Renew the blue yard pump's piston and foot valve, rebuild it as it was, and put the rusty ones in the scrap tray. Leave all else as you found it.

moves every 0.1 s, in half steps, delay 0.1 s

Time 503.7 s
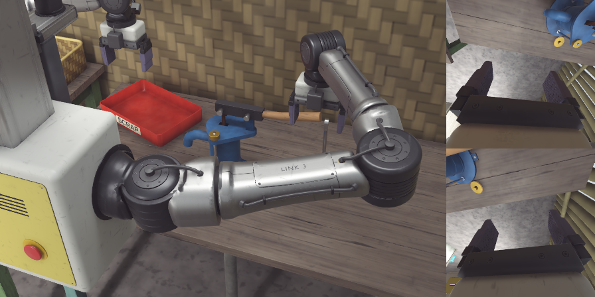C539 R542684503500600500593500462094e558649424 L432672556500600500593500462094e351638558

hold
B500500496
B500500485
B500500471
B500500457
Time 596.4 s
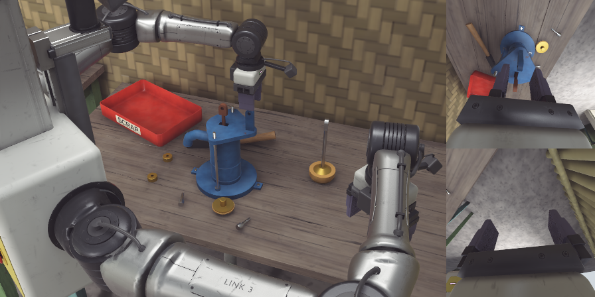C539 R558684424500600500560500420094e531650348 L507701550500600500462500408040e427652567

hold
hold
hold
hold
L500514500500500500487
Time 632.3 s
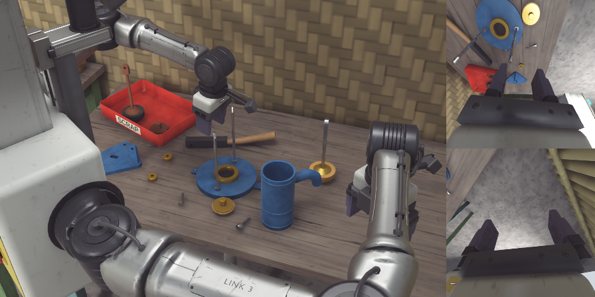C539 R558684424500600500560500420094e531650348 L483706535489599510441501419047e416653573

L520584462
L506616484
L500622497e509566492
L500624500e509564490
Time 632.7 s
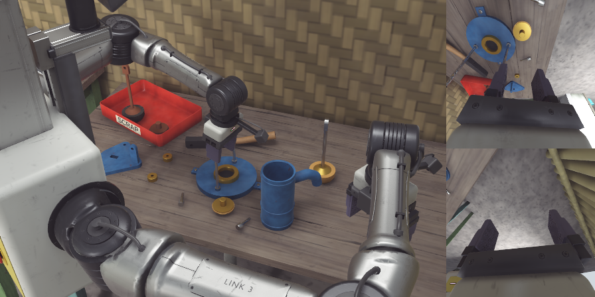C539 R558684424500600500560500420094e531650348 L487725527487599510440500420047e426660568

L500620500e509564487
L500606500e506556487
L500586500
L499560501
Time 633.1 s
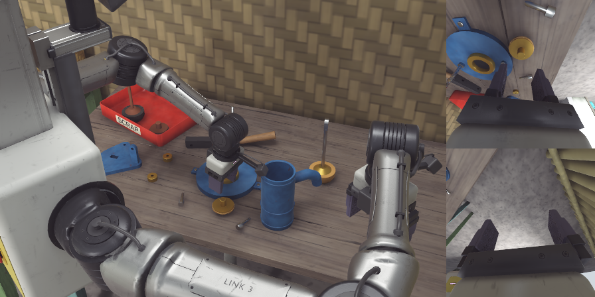C539 R558684424500600500560500420094e531650348 L487749527488599509440500420047e428674565

L499534501
L501514501
hold
L500500500
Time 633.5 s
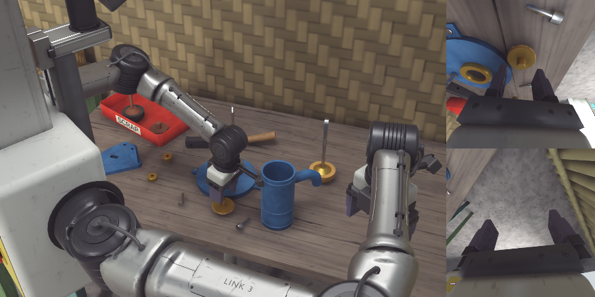C539 R558684424500600500561500420094e531650348 L487756527488599510440500420047e429679564

hold
L500502500500500500487
L500508500
L500514500
L499526499
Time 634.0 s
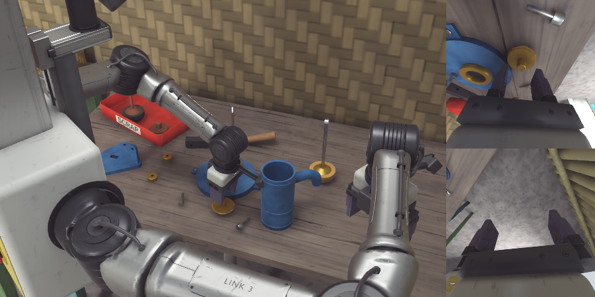C539 R558684424500600500560500420094e531650348 L487757527488599510440500420039e429680564

L499534499
L500528500
L500520500
hold
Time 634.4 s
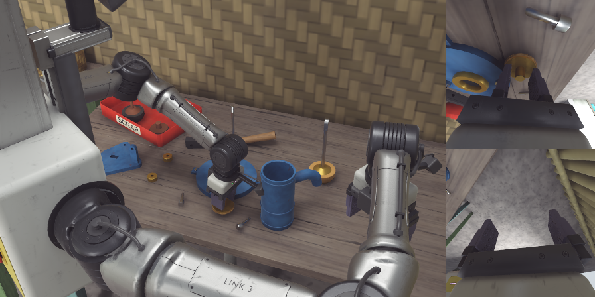C539 R558684424500600500560500420094e531650348 L487763527488599510440500420034e429683562

hold
L501500501500500500474
hold
L500500500
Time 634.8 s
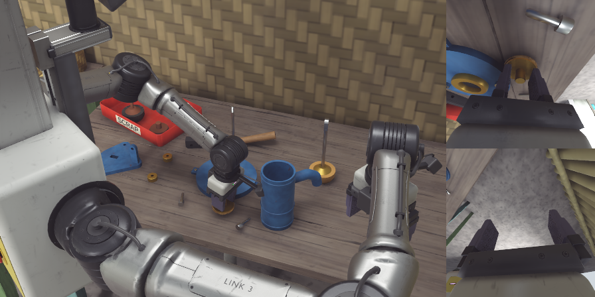C539 R558684424500600500560500420094e531650348 L487764527488599510440500420034e429684562

hold
hold
hold
hold
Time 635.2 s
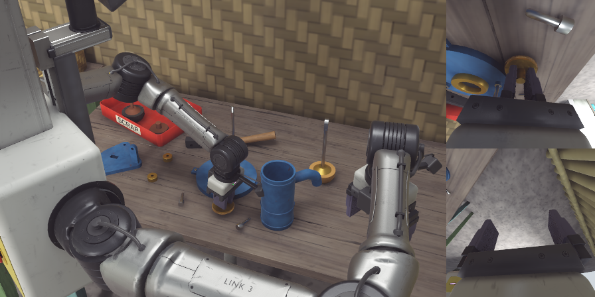C539 R558684424500600500560500420094e531650348 L487764527488599510440500420018e429684562

hold
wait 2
L500486500
L500468500
L503440503
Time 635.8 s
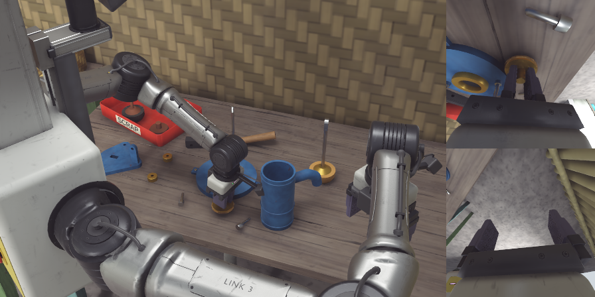C539 R558684424500600500560500420094e531650348 L487762527488599510440500420017e429684562

L506414508500498500500e495448517
L518394522500494500500e500436516
L532390539500488500500e499438513
L551414564500480500500e509456502
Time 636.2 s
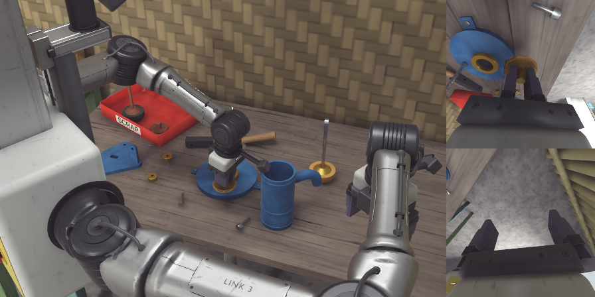C539 R558684424500600500560500420094e531650348 L489743530488599509442500418017e428674565

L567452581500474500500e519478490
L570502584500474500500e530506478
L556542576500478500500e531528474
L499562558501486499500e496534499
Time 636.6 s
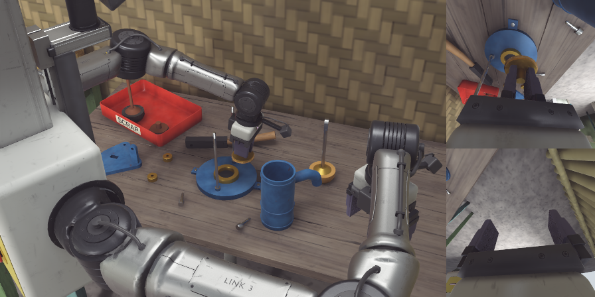C539 R558684424500600500560500420094e531650348 L503737548486599506458499409017e432669564

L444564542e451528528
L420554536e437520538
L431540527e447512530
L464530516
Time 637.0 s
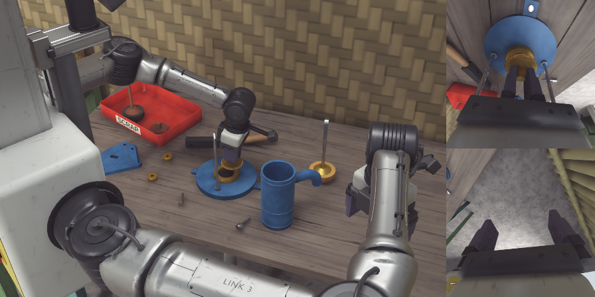C539 R558684424500600500561500420094e531650348 L492749557486599506462501408008e425675567

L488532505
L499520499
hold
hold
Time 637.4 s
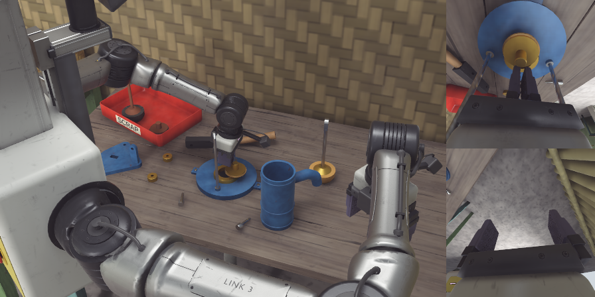C539 R558684424500600500560500420094e531650348 L489754558486599506462500408006e421677569

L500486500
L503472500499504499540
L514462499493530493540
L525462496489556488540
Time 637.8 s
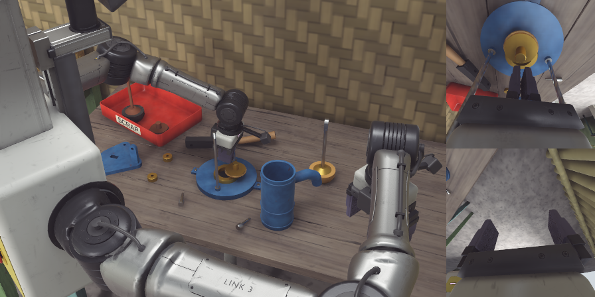C539 R558684424500600500560500420094e531650348 L490750558488599506458500409006e420676569

L531474493488566484540
L531492493489562485534
L518512495494538492500e505504497
L507524498
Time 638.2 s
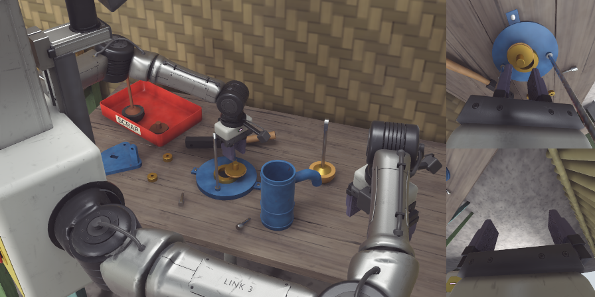C539 R558684424500600500560500420094e531650348 L496746557500600500422500437036e419674570

L501518499
hold
hold
hold
hold
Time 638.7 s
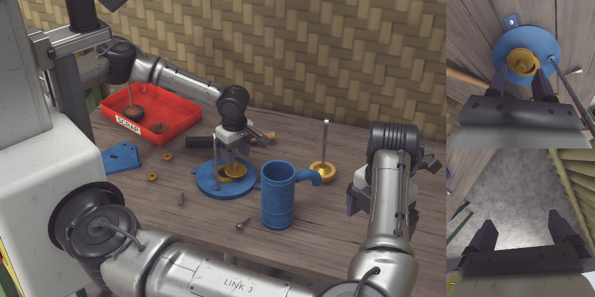C539 R558684424500600500560500420094e531650348 L496749556500600500421500439048e420675570

hold
L499508501500500500487
L499516501
L500528500
L501534499
